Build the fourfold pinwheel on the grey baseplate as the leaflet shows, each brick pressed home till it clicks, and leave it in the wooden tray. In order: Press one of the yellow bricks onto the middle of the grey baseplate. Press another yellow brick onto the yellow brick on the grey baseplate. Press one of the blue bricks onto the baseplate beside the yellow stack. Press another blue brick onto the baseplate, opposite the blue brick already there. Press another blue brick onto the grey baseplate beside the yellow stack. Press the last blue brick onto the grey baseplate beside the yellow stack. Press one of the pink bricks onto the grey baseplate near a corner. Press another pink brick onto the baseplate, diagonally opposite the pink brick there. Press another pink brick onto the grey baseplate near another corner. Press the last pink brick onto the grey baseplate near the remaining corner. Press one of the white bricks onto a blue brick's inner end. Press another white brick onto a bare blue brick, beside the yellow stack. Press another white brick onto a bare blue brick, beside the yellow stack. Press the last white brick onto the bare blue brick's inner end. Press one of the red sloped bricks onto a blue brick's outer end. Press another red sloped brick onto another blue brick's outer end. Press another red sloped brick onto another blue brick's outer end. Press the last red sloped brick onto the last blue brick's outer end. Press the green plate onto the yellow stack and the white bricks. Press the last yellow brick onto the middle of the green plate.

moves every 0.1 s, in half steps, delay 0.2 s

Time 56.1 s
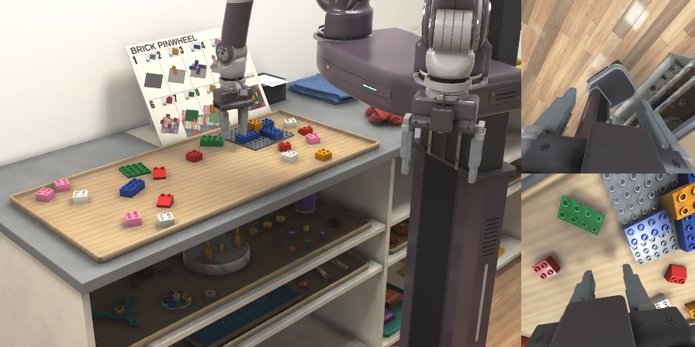C524 R480674699501600501588499547045e501552685 L572621514500600500406500535094e578498535

R413500408498544501500e452510437
R413500408496544502500e456516437 Le500500496
R411498409497544504500
R411498409497544504500
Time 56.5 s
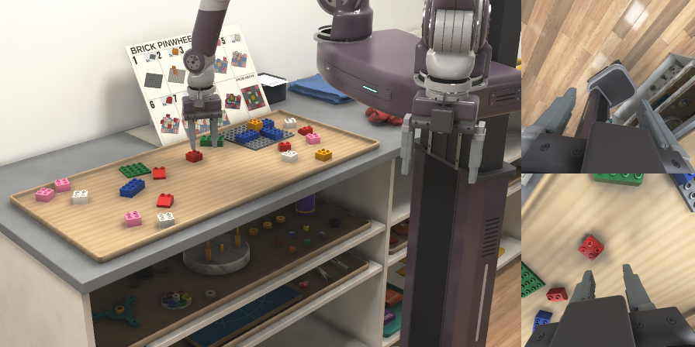C524 R461674680501600501599499516045e491554671 L572621514500600500406500535094e578498535

R413500408496542502500
R414498410498540501500
R414500410498540501500
R417502415497532504500
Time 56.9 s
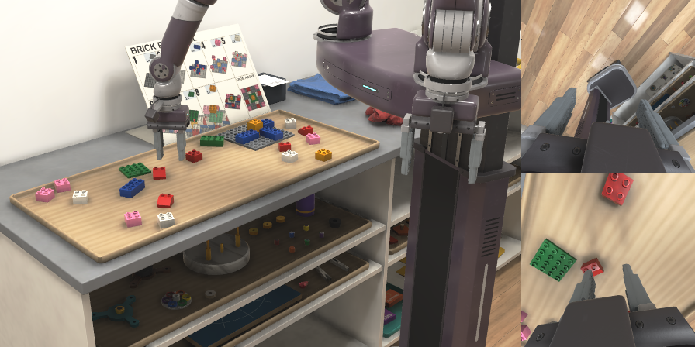C524 R442674661501600501599499484045e482559657 L572621514500600500406500535094e578497534

R425506422497522504500
R446512443499512503500
R469516464
R486510483
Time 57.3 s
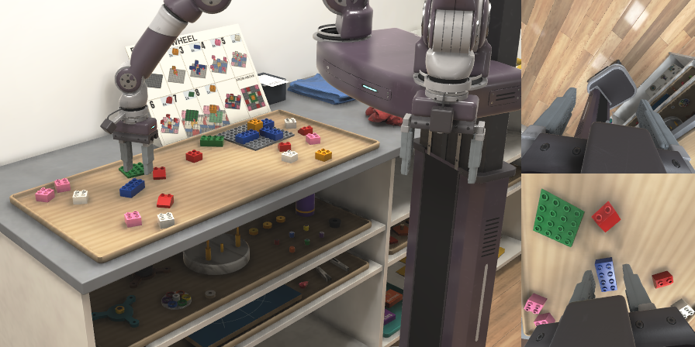C524 R425675644501600501593500463045e475568646 L572621514500600500406500535094e578497534

hold
R500500500498500501500
hold
hold
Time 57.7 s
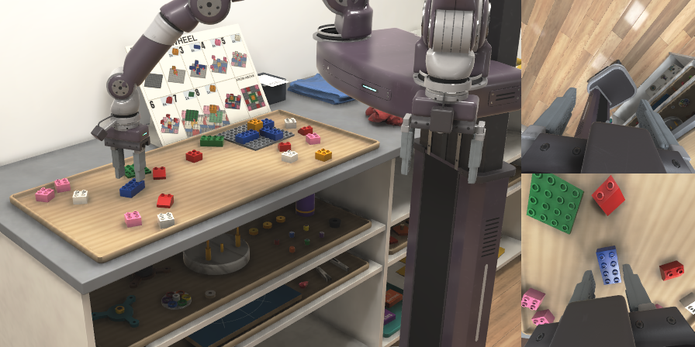C524 R423677641500600501593500463045e474573644 L572621514500600500406500535094e578497535

R504512500
R507526501
R505530502
R503524501
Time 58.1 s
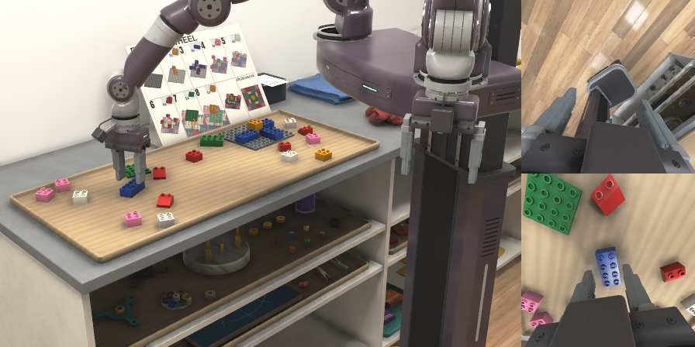C524 R423680641500600500593500463045e474575644 L572621514500600500406500535094e578497534

R502512499
R502502499
hold
hold
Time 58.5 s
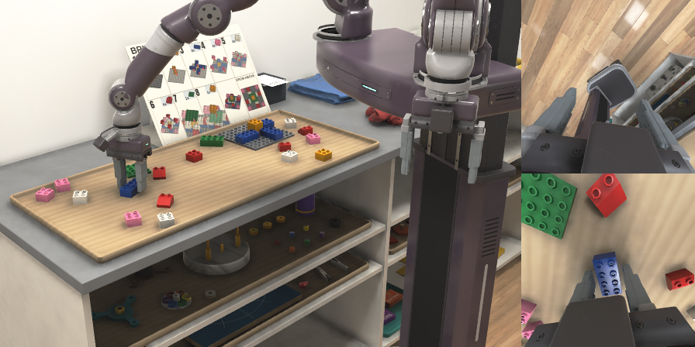C524 R423684641500600500593500463045e474579644 L572621514500600500406500535094e578497534

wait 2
R501498502
hold
R503498501
hold
R503498501
hold
R501498502500500500460
R501498502500500500460
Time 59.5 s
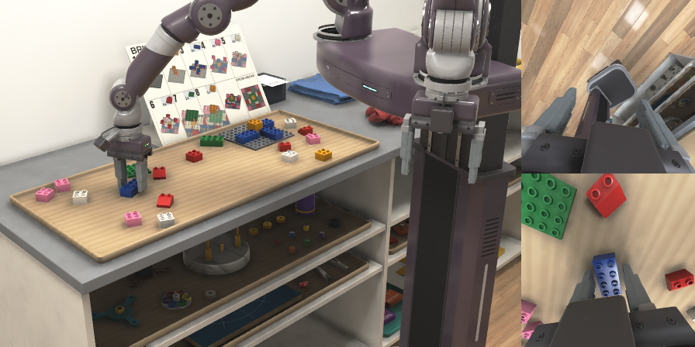C524 R423684641500600500593500463045e474579644 L572621514500600500406500535094e578497534

R503498501500500500460
R502498499500500500490
R503484501501498502490
R505460504501498502490
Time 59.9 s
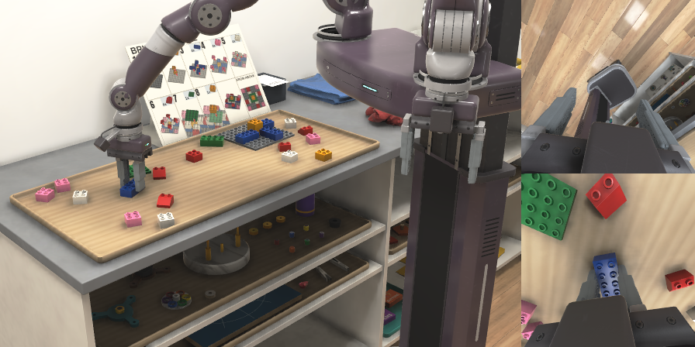C524 R423684641500600500593500463031e474579644 L572621514500600500406500535094e578497534

R513438520500496500500
R530424547499490498500
R548432574499482498500
R559456595501472497500
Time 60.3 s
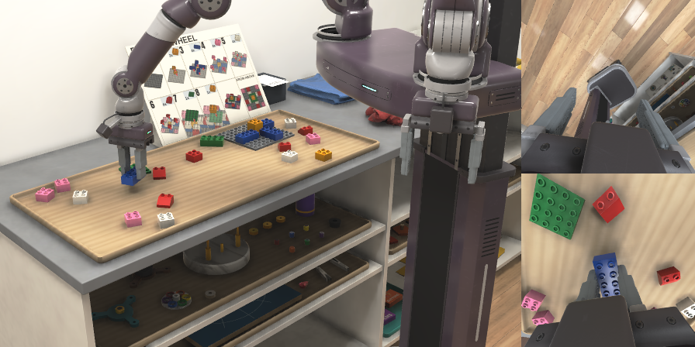C524 R425675644499600500594501466031e474571645 L572621514500600500406500535094e578497534

R565480606501464497500e533464560
R568492607502460499500
R568498607502460499500
R569498608502460499500
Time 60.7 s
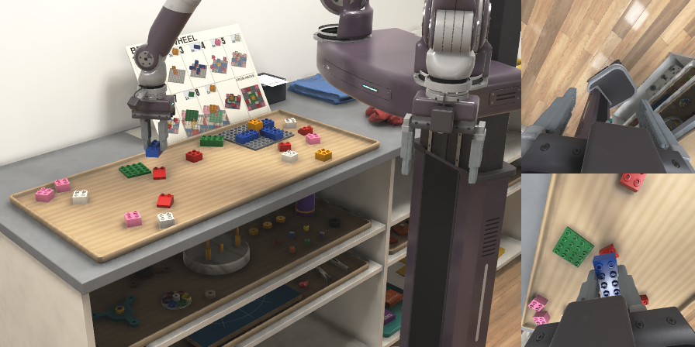C524 R437667664499600499599501487031e480557656 L572621514500600500406500535094e578498534

R569498608502460499500
R569498608504458498500
R569498608504458498500
R569500608502460499500
